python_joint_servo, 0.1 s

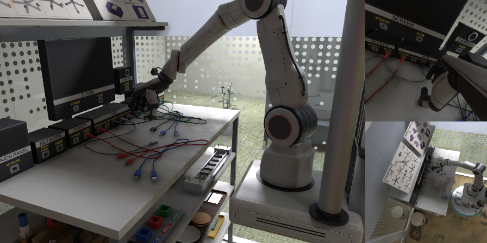R joints 23 12 111 35 28 -45, 654 -140 47, 8 22 -97, 97 -25 2, 17, tips 24 40 154, 25 94 157, 9 62 106, -14 57 94, -31 56 85. Torso joints 442. Base. Camera 2 884 415, 39 -87 -30, -91 -41 -1
arm.servo_j([0.397, 0.216, 1.945, 0.604, 0.496, -0.784])
arm.gripper.move(0.017)
arm.move_thumb(0.024, 0.040, 0.154)
arm.move_index(0.025, 0.094, 0.157)
arm.move_middle(0.009, 0.062, 0.106)
arm.move_ring(-0.014, 0.057, 0.094)
arm.move_little(-0.031, 0.056, 0.085)
torso.move(0.442)
base.move(0.000, 0.000, 0.000)

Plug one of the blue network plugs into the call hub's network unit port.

arm.servo_j([0.461, 0.259, 1.896, 0.691, 0.690, -1.096])
arm.move_thumb(0.024, 0.039, 0.154)
arm.move_index(0.024, 0.094, 0.156)
arm.move_middle(0.009, 0.061, 0.105)
arm.move_little(-0.030, 0.056, 0.084)
